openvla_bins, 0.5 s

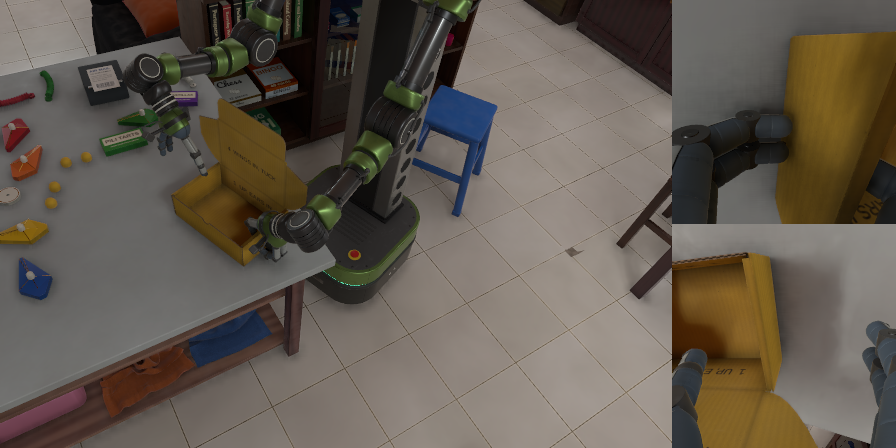R -394 -167 1392, 2 70 72, -78 -44 45, 126, tips 0 -75 145, 12 74 146, -12 74 147. L -187 62 1378, -33 43 84, -71 -70 8, 13, tips 0 27 128, 12 -3 129, -12 -3 129. Base. Camera 1886, 9 -63 -77

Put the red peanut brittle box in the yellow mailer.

128 128 128 128 128 128 255 128 128 128 128 128 128 128 128 128 131 111 106 130 127 129 89 128 131 129 128 112 130 128 112 129 128 128 128
